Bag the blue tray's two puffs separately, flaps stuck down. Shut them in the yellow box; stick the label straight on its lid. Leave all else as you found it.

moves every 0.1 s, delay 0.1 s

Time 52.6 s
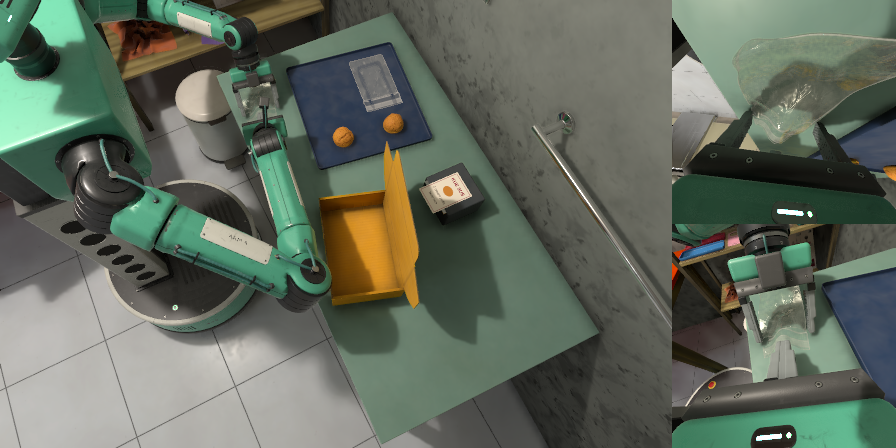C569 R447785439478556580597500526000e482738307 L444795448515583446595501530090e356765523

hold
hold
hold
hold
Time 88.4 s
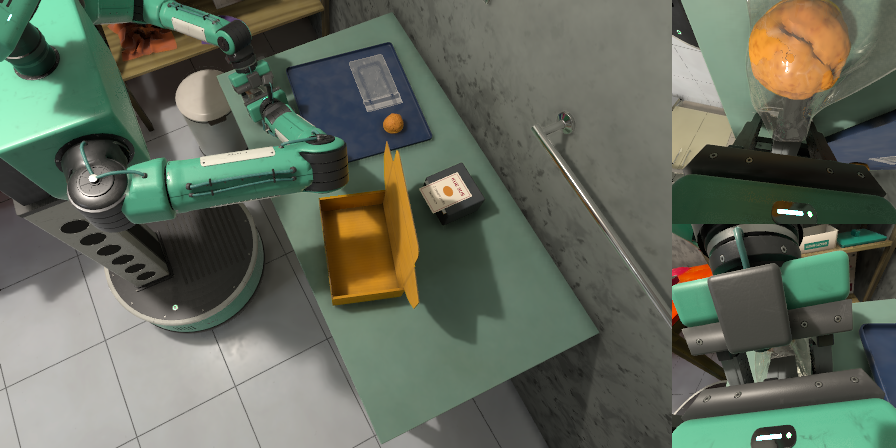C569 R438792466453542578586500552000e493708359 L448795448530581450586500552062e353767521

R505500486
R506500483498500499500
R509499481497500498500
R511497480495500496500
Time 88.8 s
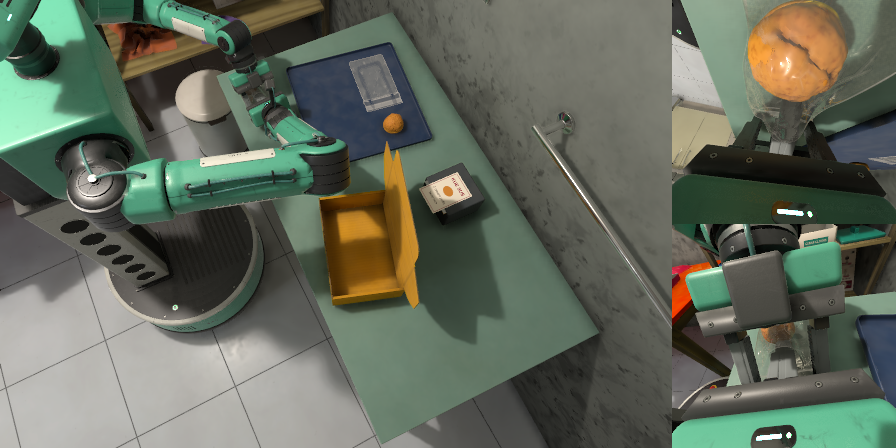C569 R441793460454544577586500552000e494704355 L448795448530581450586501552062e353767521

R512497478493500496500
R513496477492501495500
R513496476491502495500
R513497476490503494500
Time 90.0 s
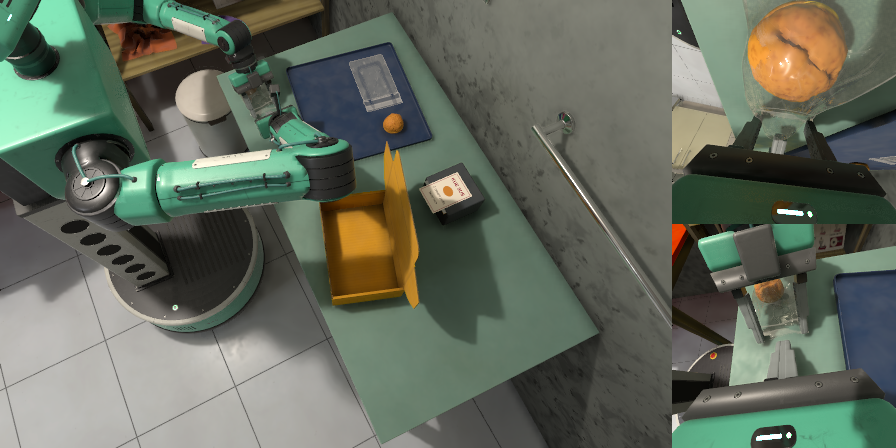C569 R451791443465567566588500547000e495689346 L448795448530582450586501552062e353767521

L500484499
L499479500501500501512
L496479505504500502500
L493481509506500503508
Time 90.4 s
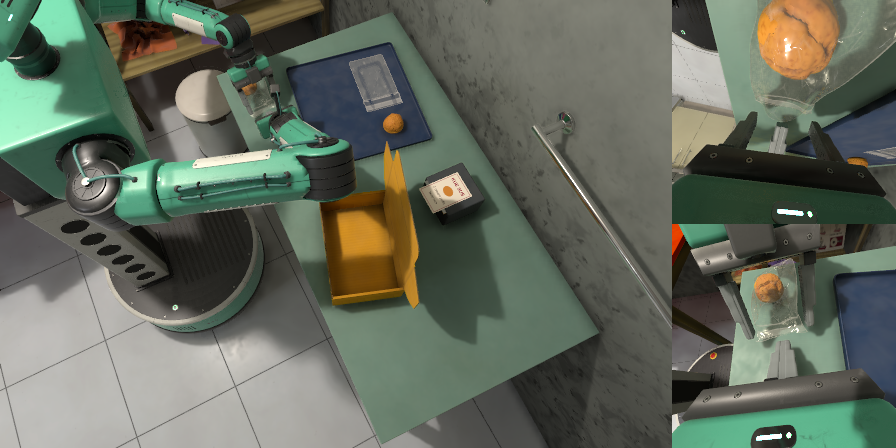C569 R451791443465567566588500547000e495689346 L448788448528583452586501552077e356765523

L493485510507500504500
L494489508506500504500
L496494504
L498497501
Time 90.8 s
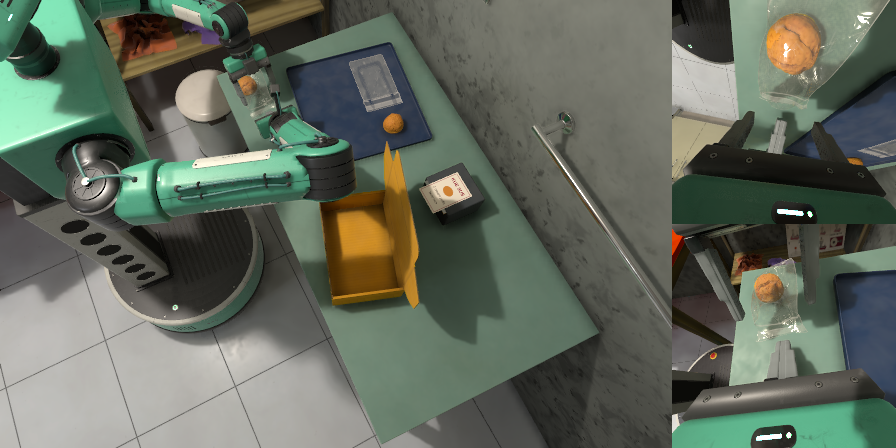C569 R451791443465567566588500547000e495689346 L445783452524588459585501552085e359761525

hold
hold
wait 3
L500500498
hold
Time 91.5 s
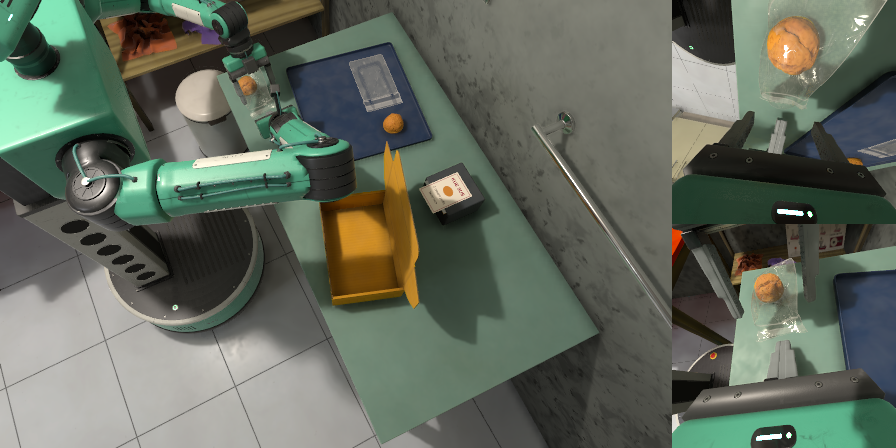C569 R451791443465567566588500547000e495689346 L445782452524588459586501552085e360761526

hold
hold
L497499502500500499493
L495498505499500499479
L493498507498500499500
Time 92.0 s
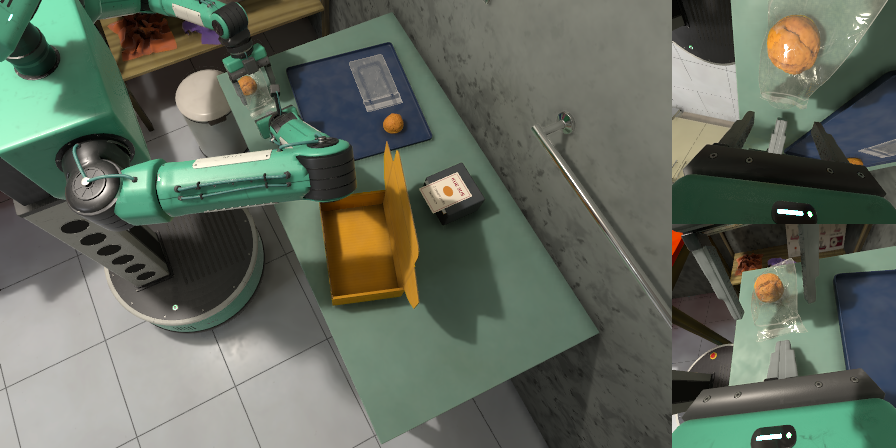C569 R451791443465567566588500547000e495689346 L445782452524588459586501552078e359761526

L492498508497500499492
L492499508498500498500
L494499506498500499500
L496499503
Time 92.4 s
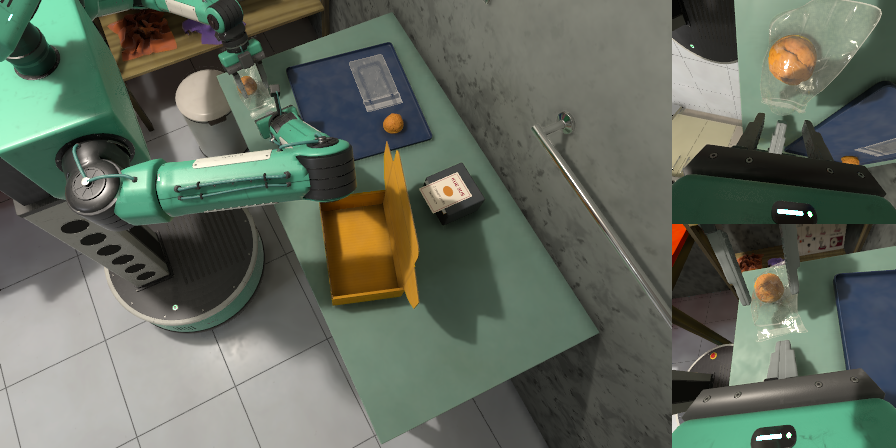C569 R451791443465567566588500547000e495689346 L442782455526586457586500552056e353759528

hold
L500503499500500499500
L500507498
L500512498
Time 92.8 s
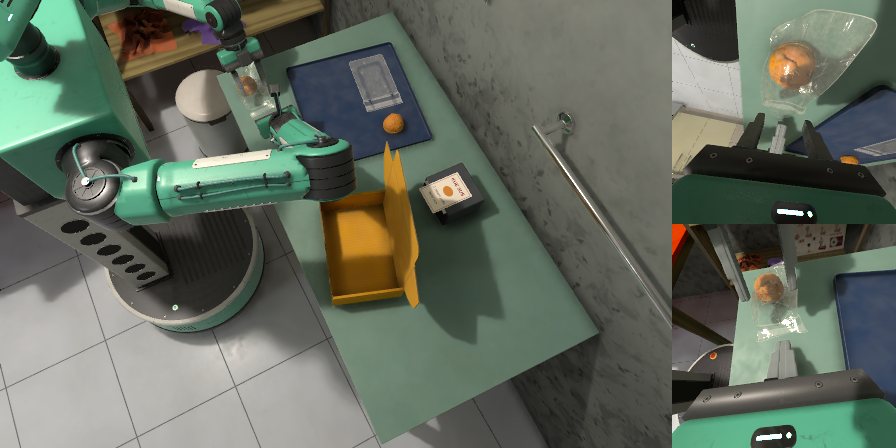C569 R451791443465567566588500547000e495689346 L441782456526586455586501552056e351758529

L500514498
L500513498499500500500
L500510498
hold
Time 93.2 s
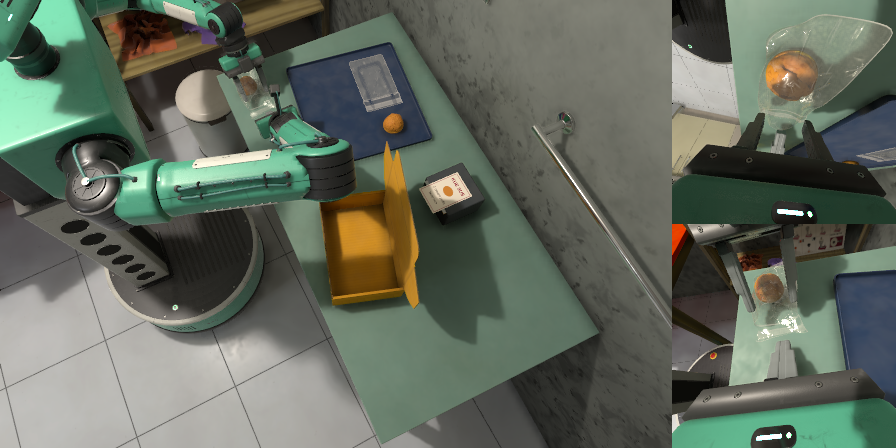C569 R451791443465567566588500547000e495689346 L442788456527585455585501552056e349760528

hold
hold
hold
L500501500
L500503500500500499503
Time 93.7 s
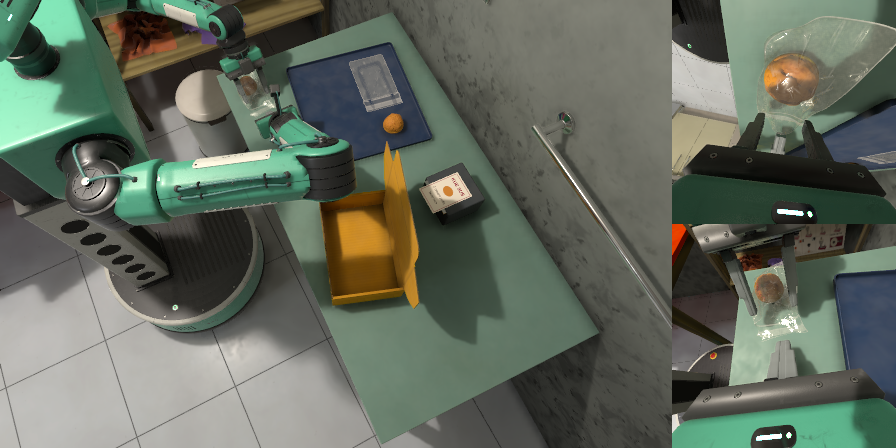C569 R451791443465567566588500547000e495689346 L442789456527585454586501552056e349761527

L500505499
L500505498500500500504
L500505498
L500504499500500500503
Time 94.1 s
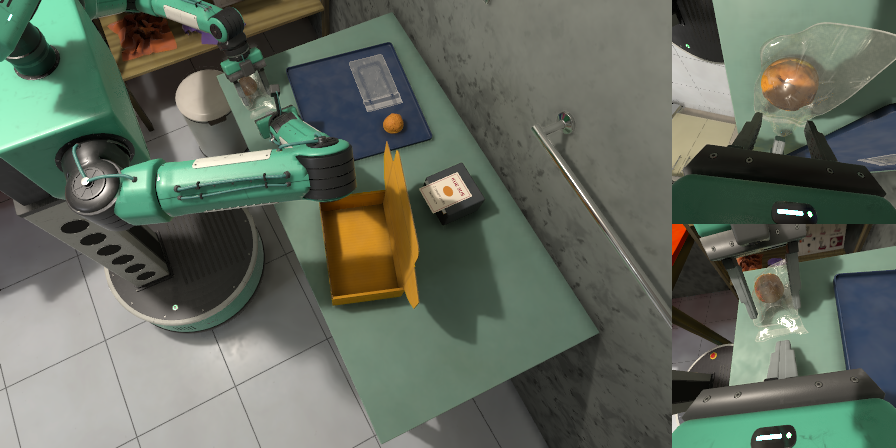C569 R451791443465567566588500547000e495689346 L442792456527585454586501552063e348761527

L500504499
L499504499
L499504499
L500504500
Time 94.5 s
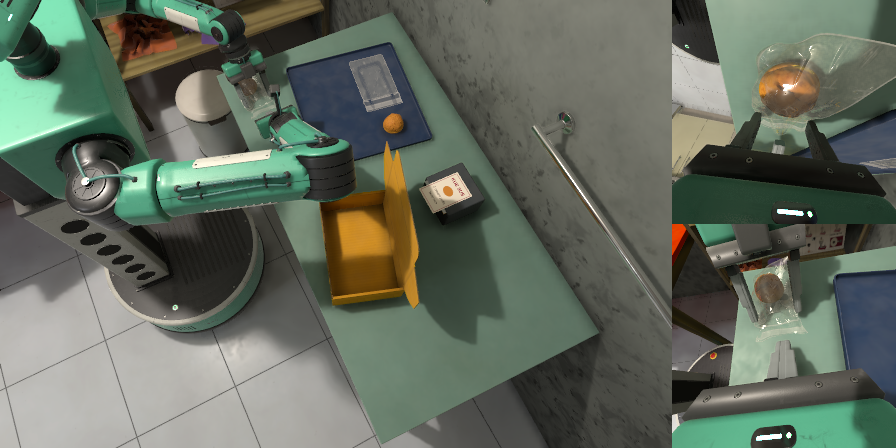C569 R451791443465567566588500547000e495689346 L442794455527585454586501552066e348762526

L500503499
L499502499
hold
hold
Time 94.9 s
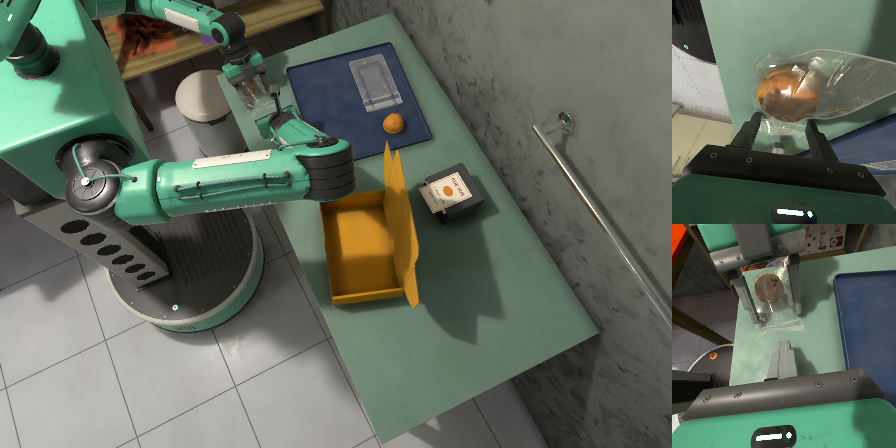C569 R451791443465567566588500547000e495689346 L442795455527585454586501552066e347762526

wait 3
R495495504501499500500
R491490509502498501500
R488488514503497502500
R486488518504497502500
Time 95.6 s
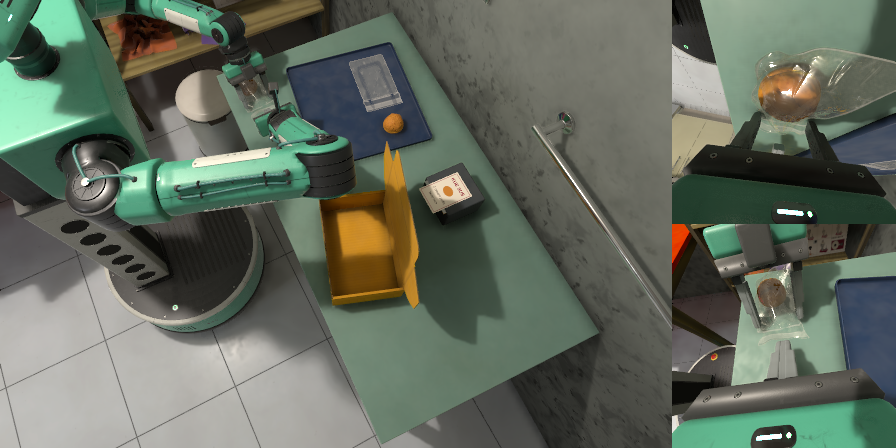C569 R449789445464566566588500548000e495688348 L442795455527585454586501552066e347762526

R485490522504497502500
R485494522504498502500 L500501499
R487497521503499502500
R488501517502500502500
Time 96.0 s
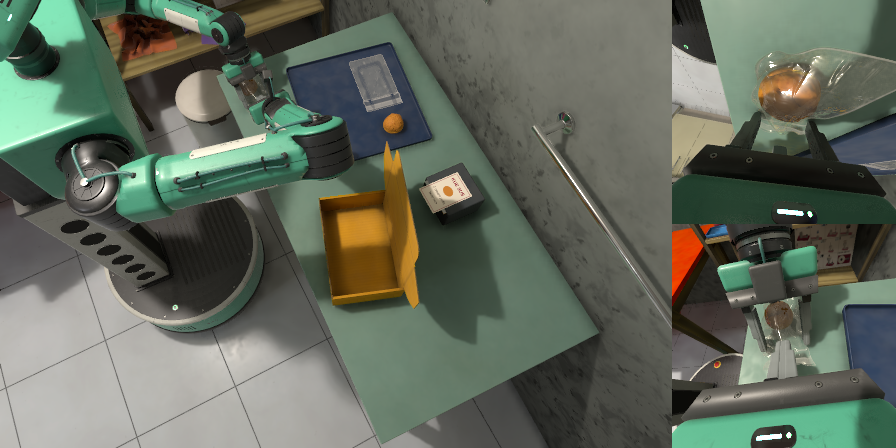C569 R444786454459561568586500551000e493687356 L442795456527585454586501552066e347762526

R493506509
R497510502501500500500
R500512498
R501512497e501513498
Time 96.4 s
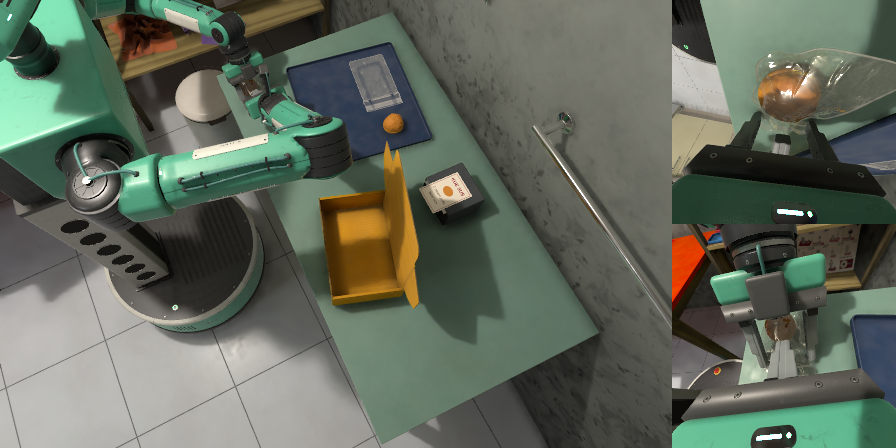C569 R441789459458559569586500552000e493695358 L442795455527585454586501552066e348762526

R500511497e500511500
R500508498
R499504499
hold
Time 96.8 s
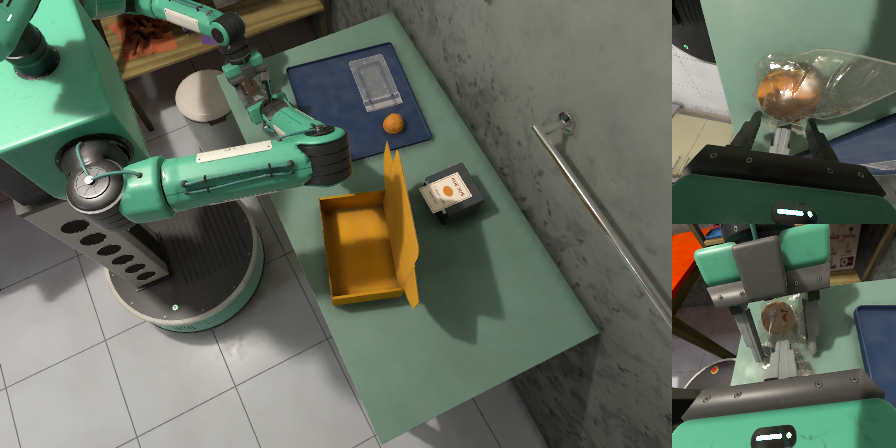C569 R441793458458559569586500552000e494698358 L442795455527585454586501552066e348762526

hold
hold
L499492499
L499483500500500500493
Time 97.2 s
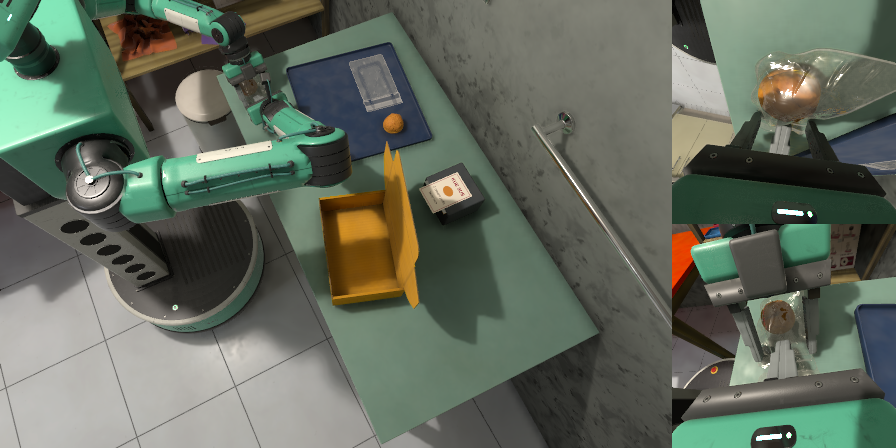C569 R441793458458559569586500552000e494699358 L442795455527585454586501552066e348762526

L498479502500500500494
L496481502
L497489501
hold
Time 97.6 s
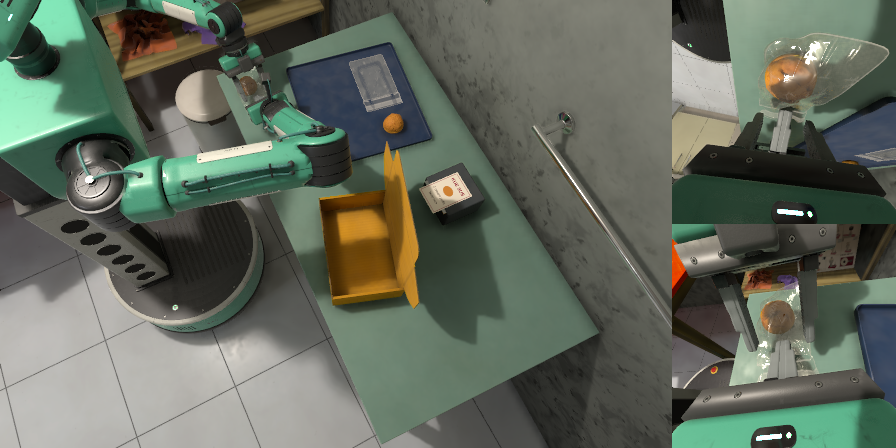C569 R441793458458559569586500552000e494699358 L441787457527585454585501552060e348760528

L499499500
hold
hold
hold
L500500500500500500491
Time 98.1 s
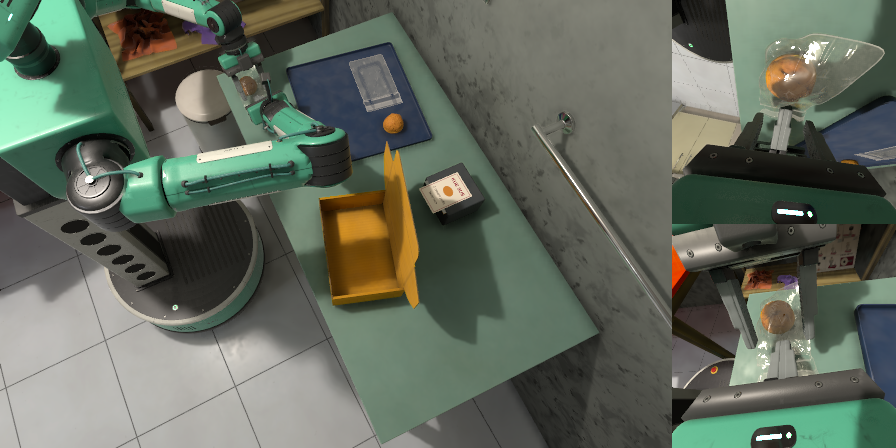C569 R441793458458559569586500552000e494699358 L441787457527585454586501552060e348759529

L501500501500500500482
L501500502
L501500502
hold
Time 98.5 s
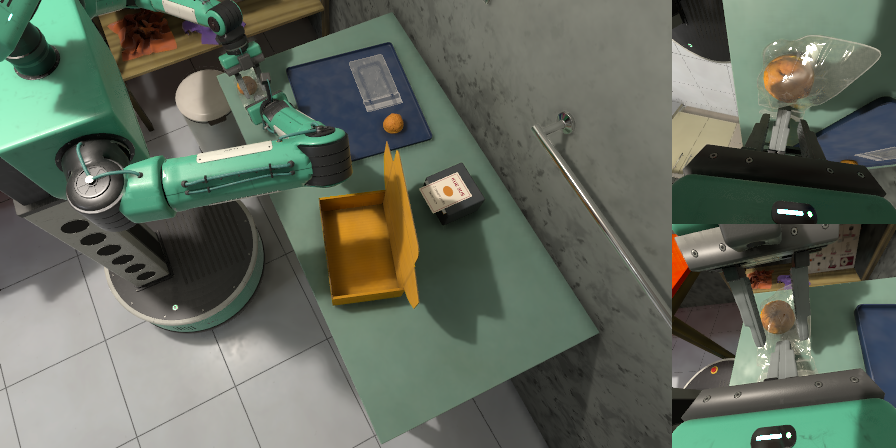C569 R441793458458559569586500552000e494699358 L442787457527585454586501552042e348759529

hold
L499503499
L499507499
L500510499
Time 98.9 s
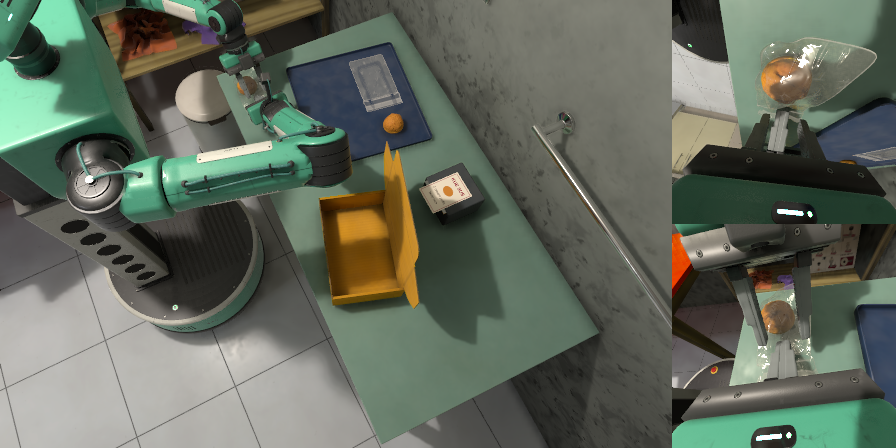C569 R441793458458559569586500552000e494699358 L442788458527585454586501552042e348759529

L500512498
L499512498
L499510499
L500506499
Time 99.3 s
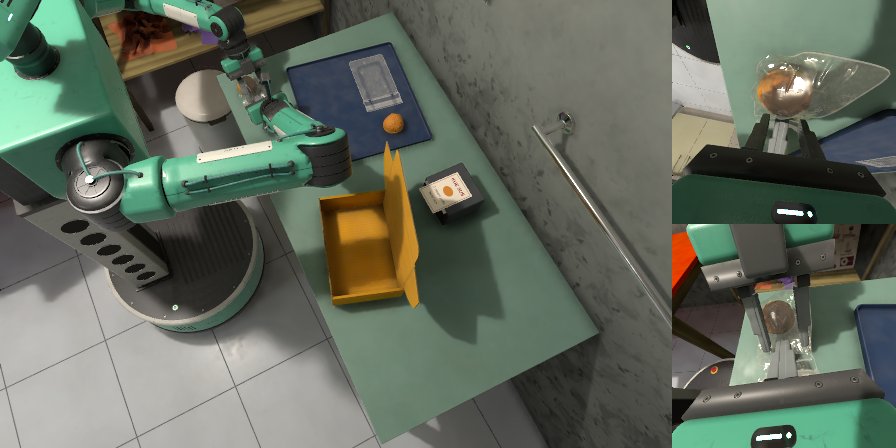C569 R441793458458559569586500552000e494699358 L442793458527585454586501552042e347761528

L500504499
R500494498 L500502499
R501489495498500499500 L499501499501500500500
R504488489495500497500
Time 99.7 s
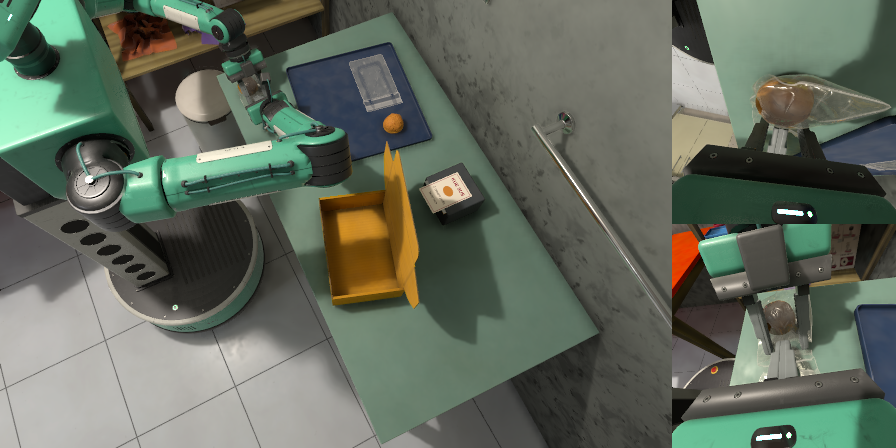C569 R441792458458559569586500552000e494698358 L442795458527584454586501552042e346761527

R507490482492501495500
R510494476490502494500 L500501499
R510497473488502493500
R508503475487502493500
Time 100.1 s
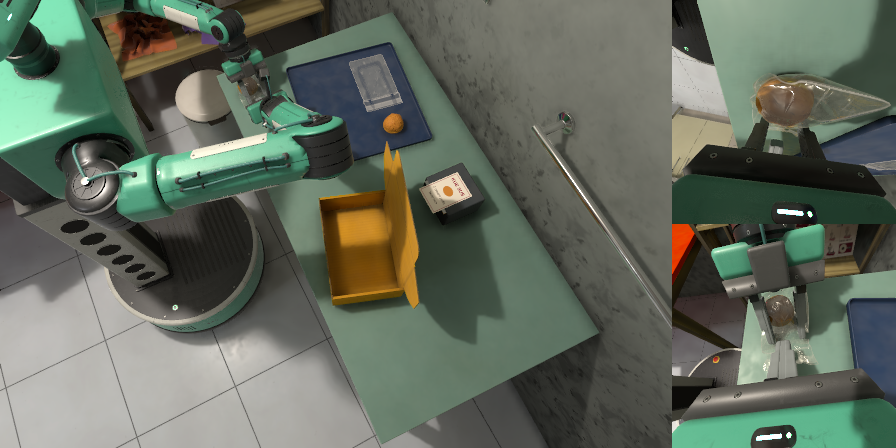C569 R444788452463568563586500550000e493687356 L442795458527585454586501552042e346761527

R505508480487503493500
R503511485488503493500
R501509489491502495500e499502505
R500504493495501497500e499501504
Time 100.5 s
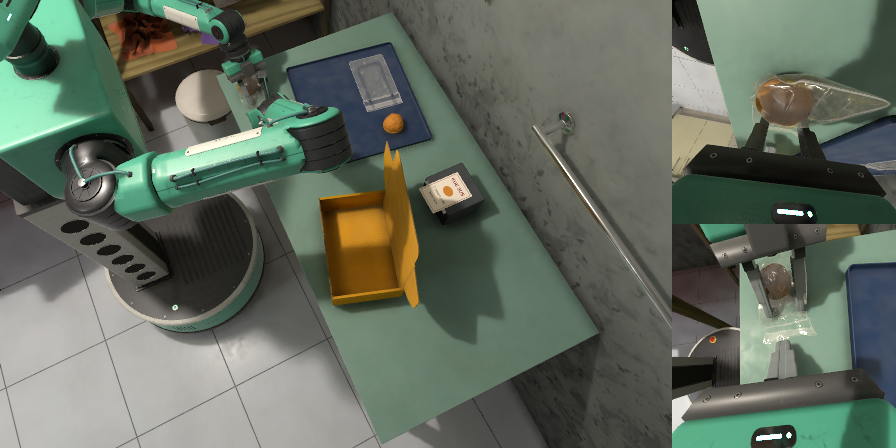C569 R447791443473582551588500547000e492681357 L442795458527585454586501552042e347761527

R499501497e500501501
Re499500503
hold
hold
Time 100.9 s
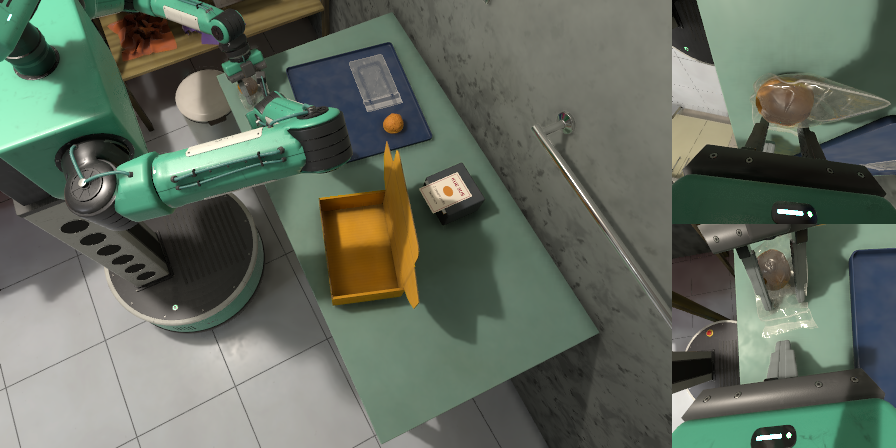C569 R448793442476585547589500546000e492682357 L442795458527585454586501552042e347761527

hold
R501500502497500499500e497495510 L499501499500500500490
R503501504495499497500e494491518 L499501499500500500490
R504502506494499496500e493492520
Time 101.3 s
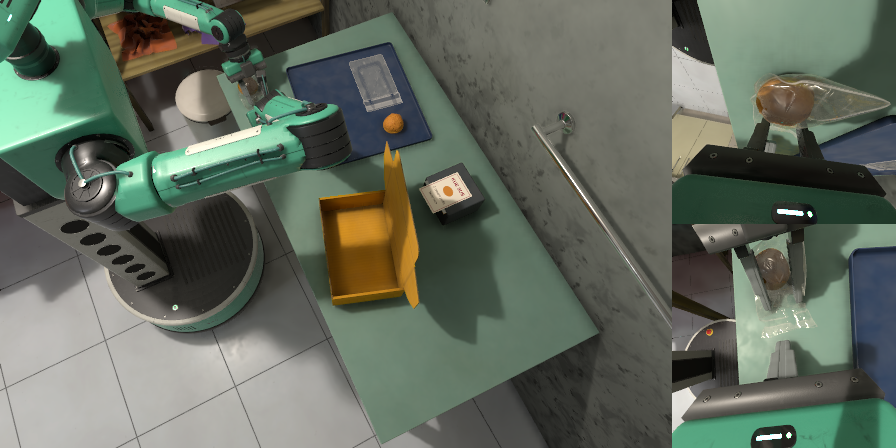C569 R448793443476586545589500546000e492681358 L442795457527585454586501552032e346761527

R504502505494500497500e495495515
R502500502496500498500
R500499500
hold
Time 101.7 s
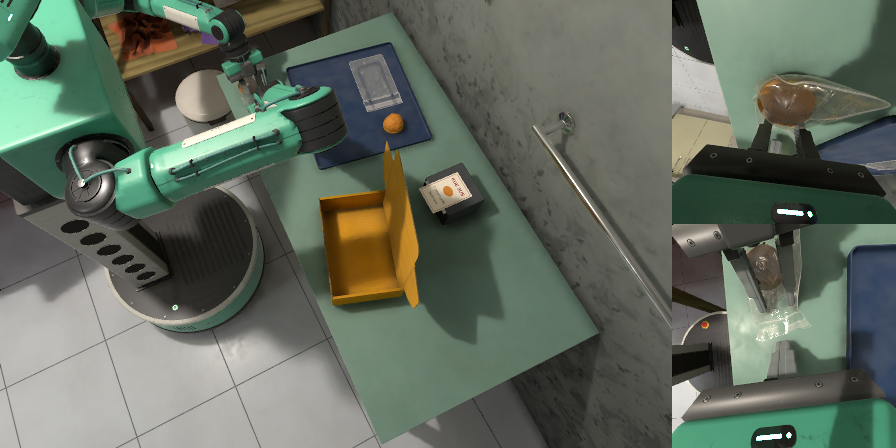C569 R449794445479590539588500547000e490678364 L442795458527585454586501552032e346761527

L500501500500500500503
hold
hold
L499501499501500500497
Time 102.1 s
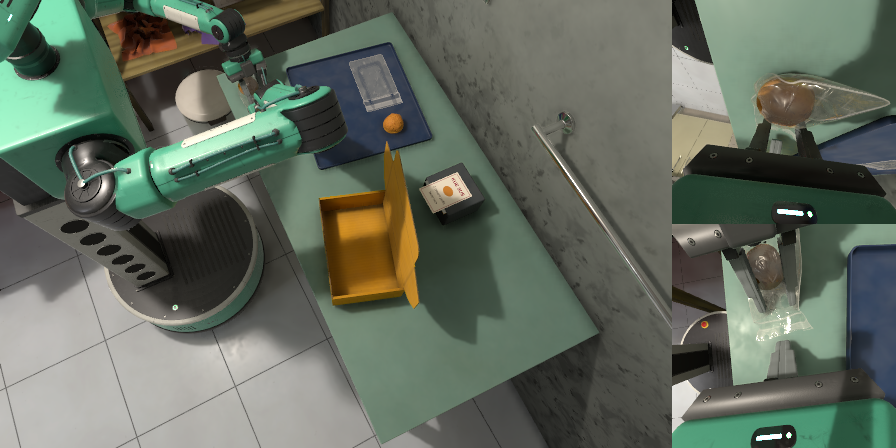C569 R450794445480590539588500547000e490678365 L442795458527584454586501552035e346761527

hold
hold
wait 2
R503500501500499500500e502506497
R506500503e504511493 L500501499500500501503
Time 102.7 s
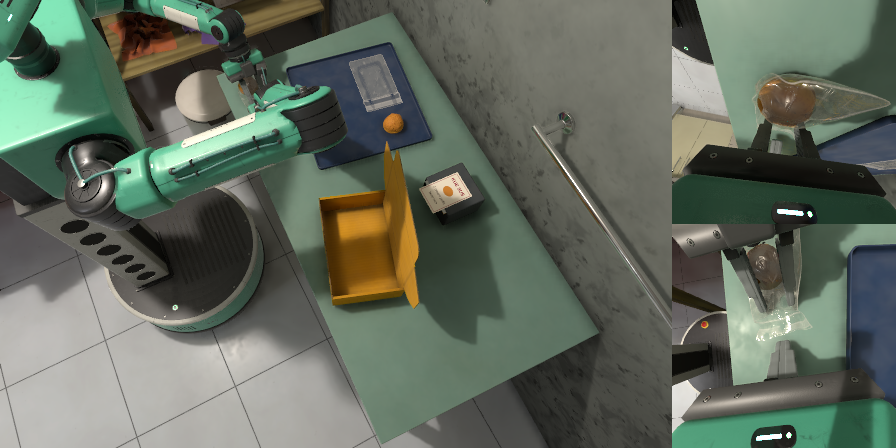C569 R450794445480590539588500547000e490678365 L442795458527585454586500552032e346761527

R509501505500498500500e506517489
R510501506500498500500e507523487
R512501507500498500500e507525486 L499501499501500500497
R512500507501498500500
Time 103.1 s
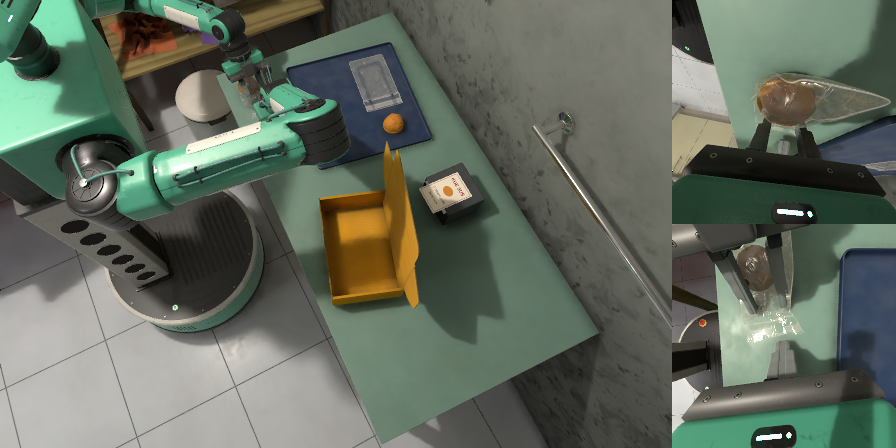C569 R453794447479590538587500549000e492684361 L442795458527585454586501552035e347761527

R509501507501498500500
R505500508
R500500507
R498499506
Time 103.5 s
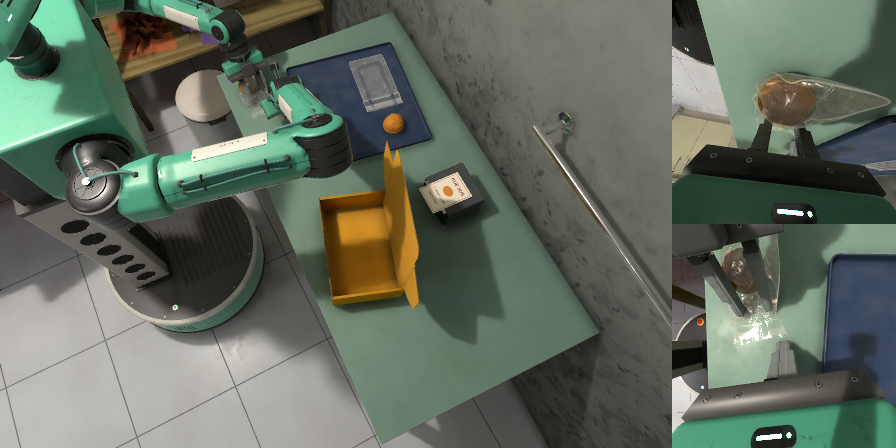C569 R457795450477590538586500551000e493690359 L442795458527585454586501552032e347761527

R496499505
R497499504500500500500 L500501499500500500503
hold
hold
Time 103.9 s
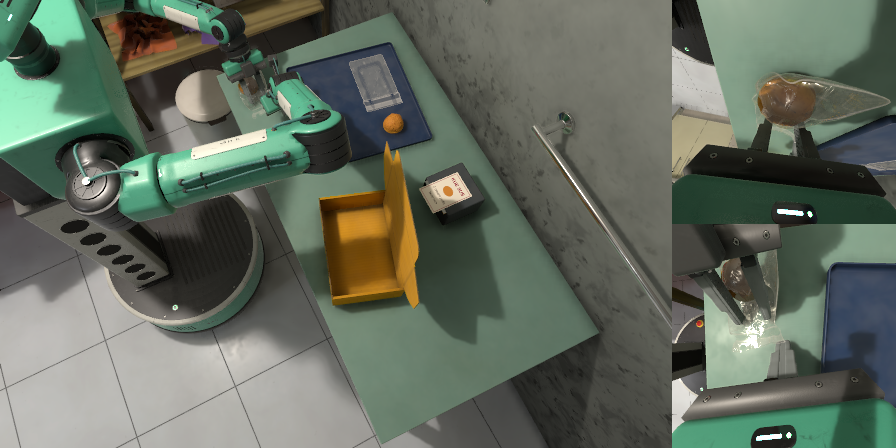C569 R456795453477590538586500552000e492690361 L442795458527585454586501552034e347761527

L499501499500500500497
hold
hold
hold
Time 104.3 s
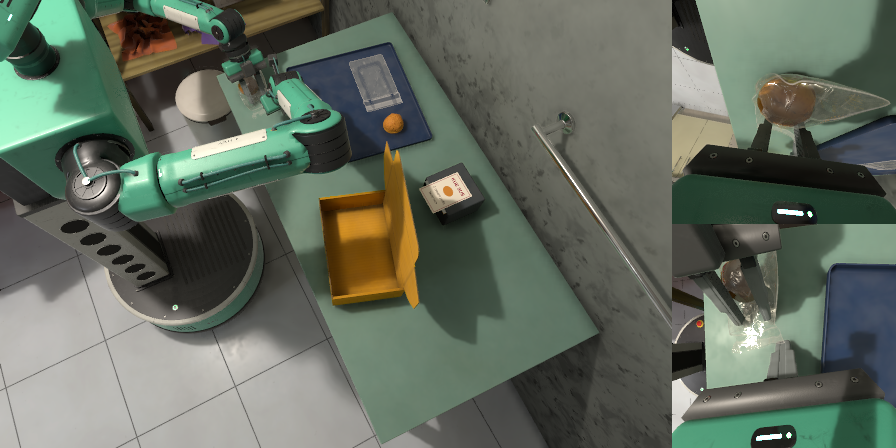C569 R456795453477590538586500552000e492690361 L442795458527585454586501551032e346761527

hold
R498499500501500501500
R496498502502500501500
R494497503504500502500 L499501499501500500503
R493496503505500503500
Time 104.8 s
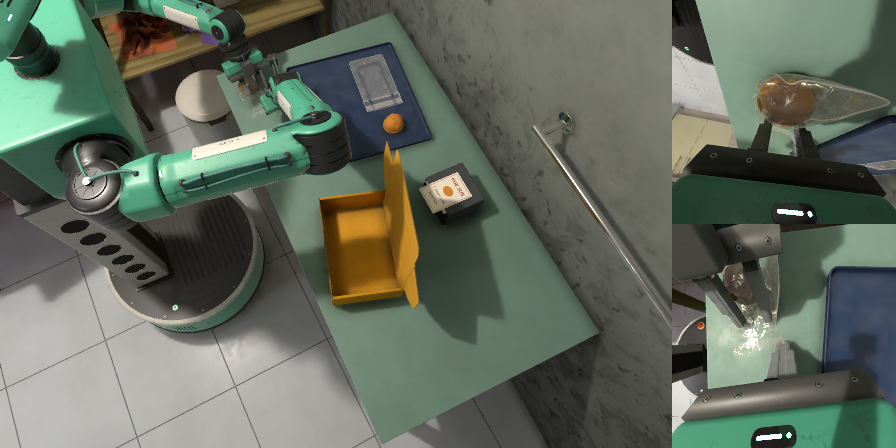C569 R455794454476589539586500552000e493691361 L442795458527585454586501551032e346761527

R493497502505500503500
R494496502505500503500 L500501499500500501497
R494496503505500503500
R495497502504500502500
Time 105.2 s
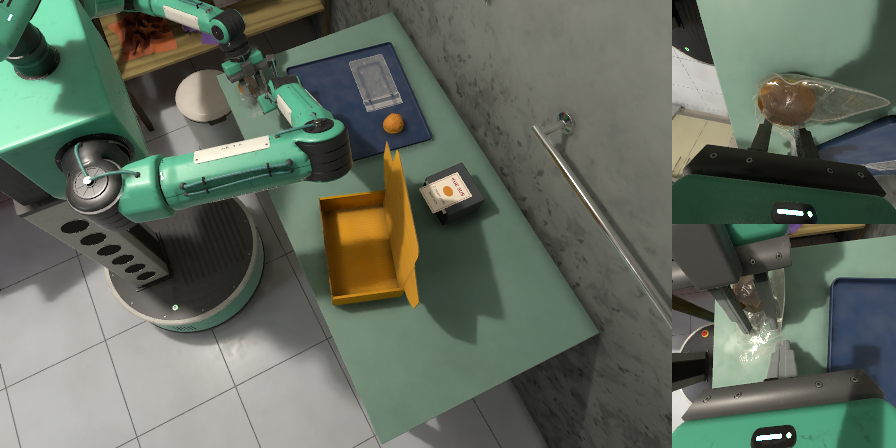C569 R453793455472585546586500551000e493694358 L442795458527585454586501551032e347761527

hold
R498499499
hold
L499501499500500500503
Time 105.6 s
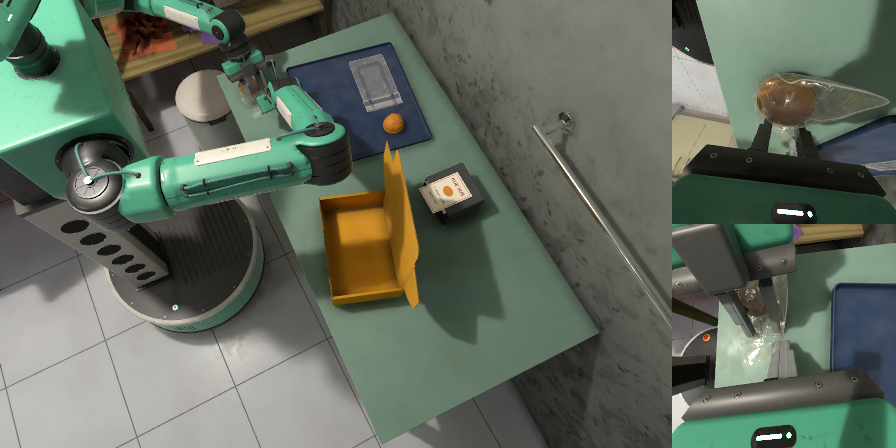C569 R452793456471583548586500552000e494695357 L442795458527585454586501551032e347761527

hold
hold
R498500498 L500501499500499500497
R496501496 L500501499500499500490
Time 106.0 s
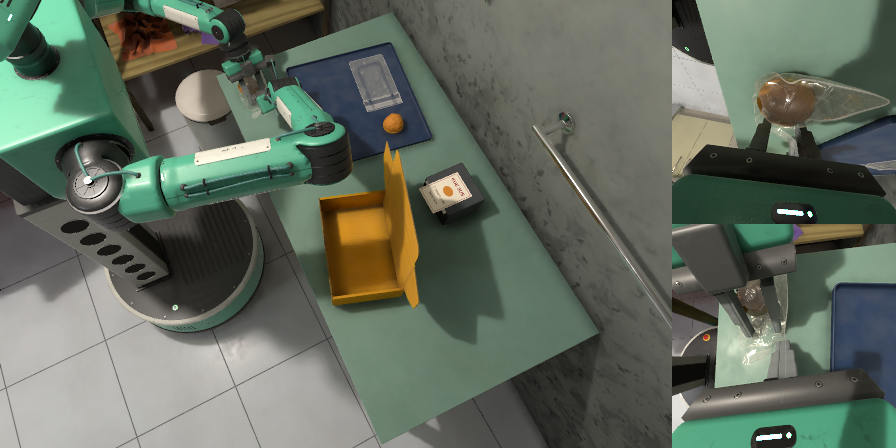C569 R452793456471583548586500551000e494695357 L442795458527585454586501551033e346761527

R494502494 L499501499
R493502494 L499501499501500500509
R492501494
R492500494501500501500
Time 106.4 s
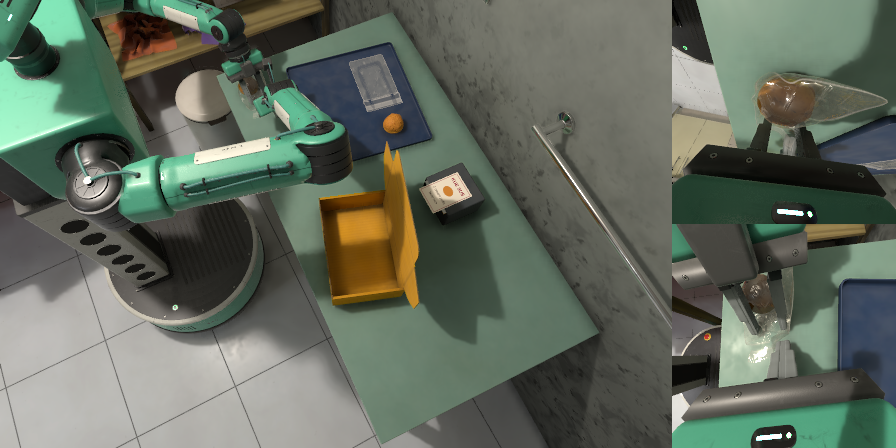C569 R450794454471583548586500551000e494694357 L442795458528585455585500552034e346761527

R491500494
R491500495e501507496
R492499496501500500500e501510495
R494499496e502509492
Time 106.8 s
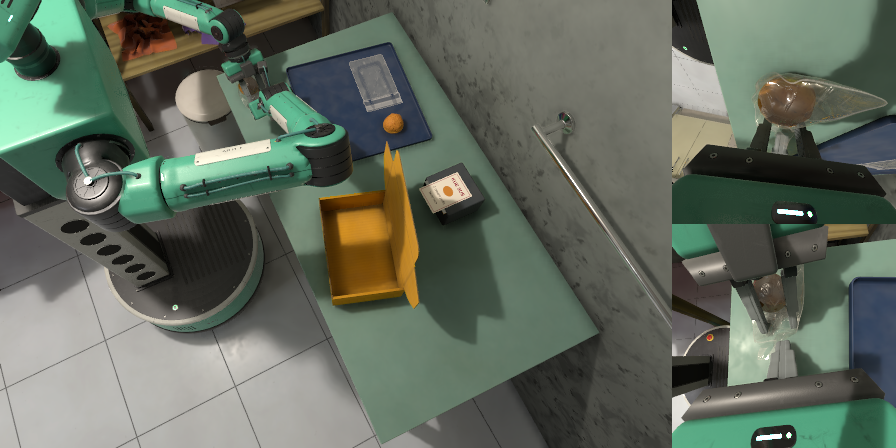C569 R446794452471582549586500551000e494695356 L442795458528585455585500552034e346761527

Re501507496
hold
hold
R499500499
hold
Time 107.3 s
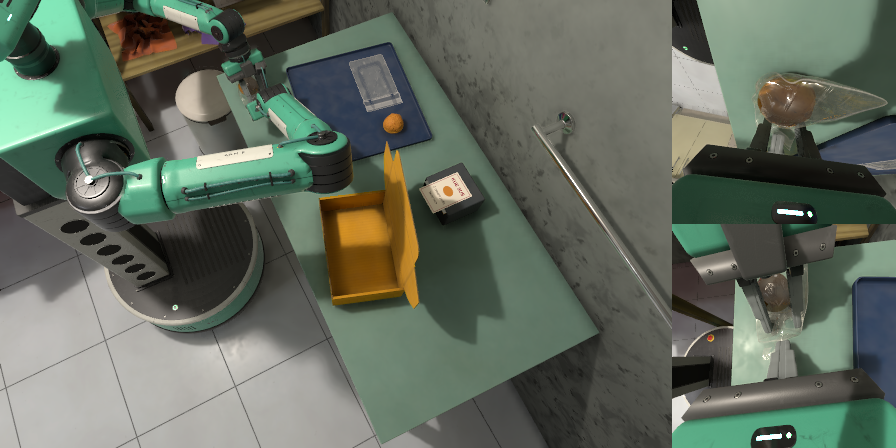C569 R445794451471582549586500551000e494697354 L442795458527585455585500552034e346761527

R501499500
R504499502
R508498503499500499500
R509498502
R511498498498500499500
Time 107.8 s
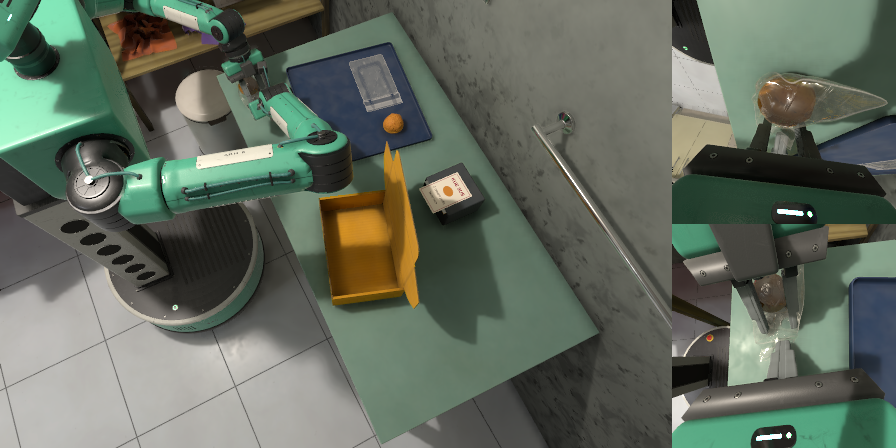C569 R448793453471583548586500551000e494697355 L442795458527585455585500552034e346761527

R510499493496500498500
R508499488496500497500
R505500485495500497500e500490498
R502500485496500497500e499490501
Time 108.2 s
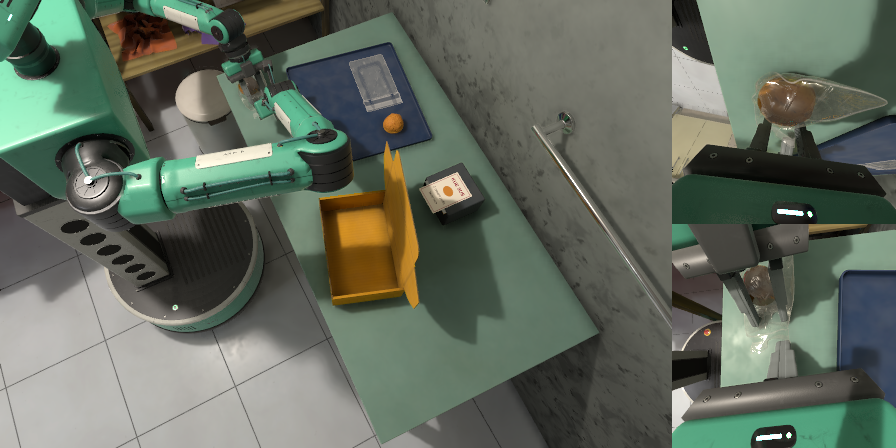C569 R451793450473585545586500552000e494695354 L442795458527585455585500552034e346761527

R500500488497500498500
R500500493498500499500
hold
hold
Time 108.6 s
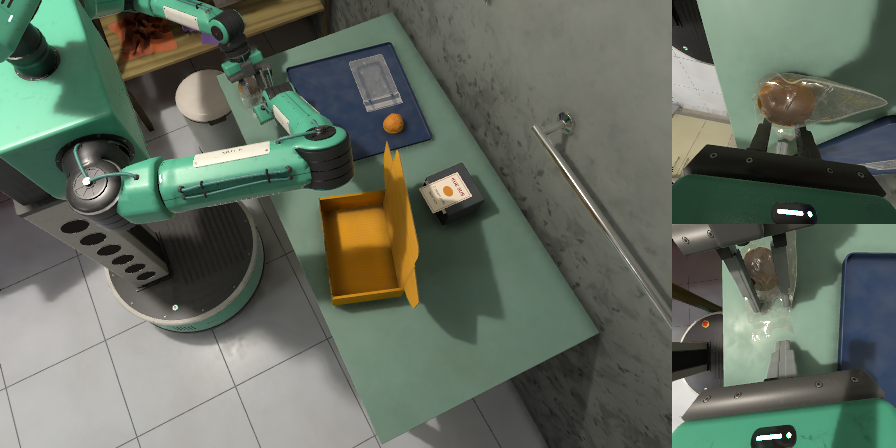C569 R452794446476588541586500552000e494692353 L442795458528585455585500552034e346761527

hold
R498500501499500499500
R496501503
R494502506498500499500
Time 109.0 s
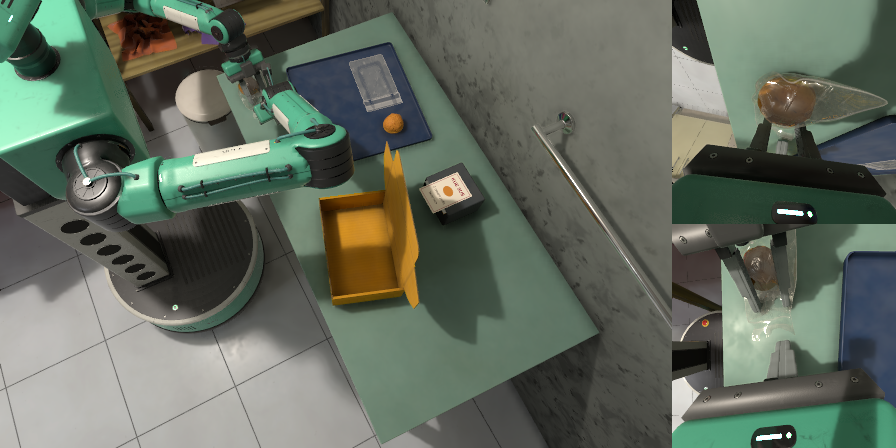C569 R452794446476589540586500552000e494691354 L442795458527585455585500552034e346761527

R494502507
R494500508
R494499508501500500500
R494498508504500502500
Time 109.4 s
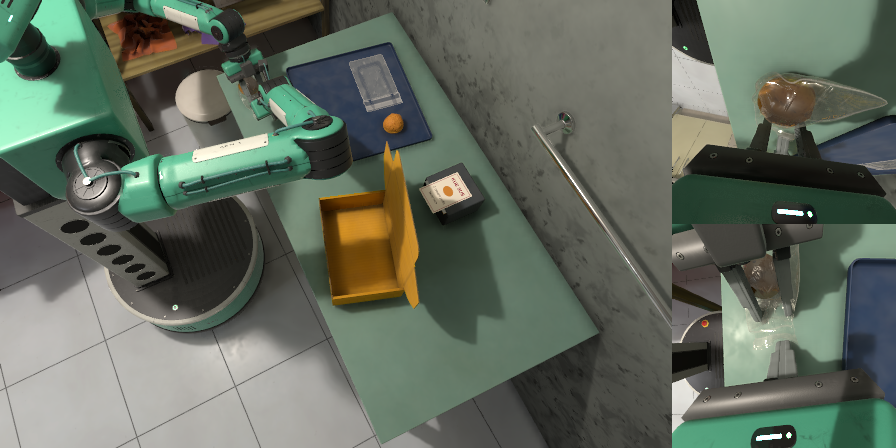C569 R450795450477589538586500552000e493692359 L442795458527585455585500552034e346761527

R494496507506500503500
R494495506509500505500
R493494506511500506500
R494496505510500506500
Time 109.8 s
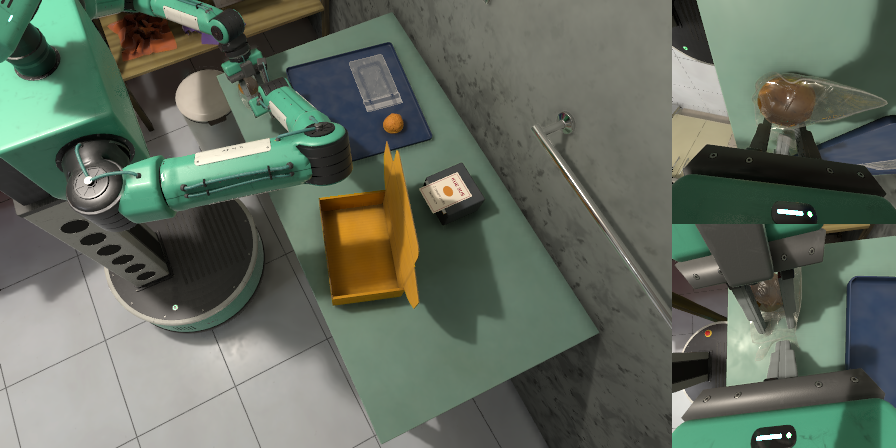C569 R447793453471582549586500552000e494697355 L442795458528585454585500552034e346761527

R495496504509500505500
hold
R498498500502500501500
hold
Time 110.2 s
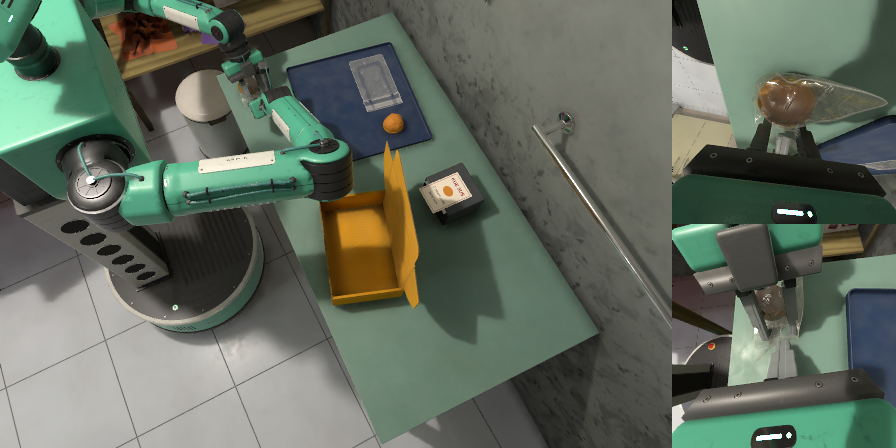C569 R446792455467577555586500552000e495701352 L442795458527585455585500552034e346761527

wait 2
R498499500502500501500e500501500
R496499502504500502500
R494499503504500503500
R495499503504500503500
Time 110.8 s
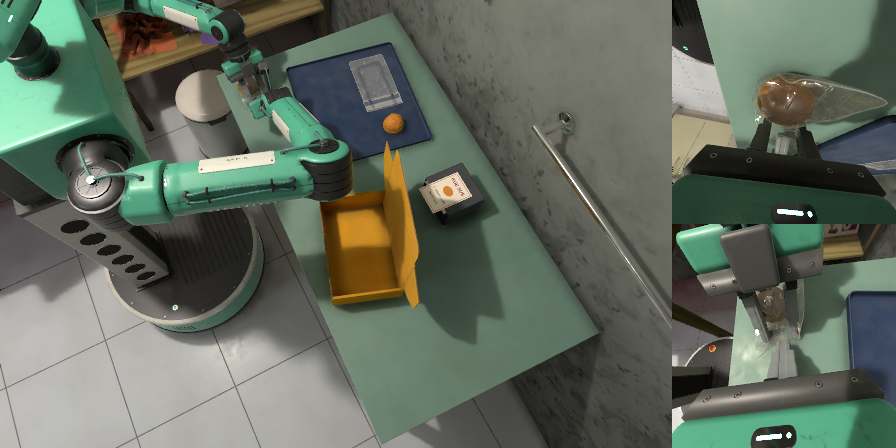C569 R445792455466575557586500552000e495701352 L442795458527585455585500552034e346761527

R497498502 L498497501
L497493503
L496487505
L495484506500500500504
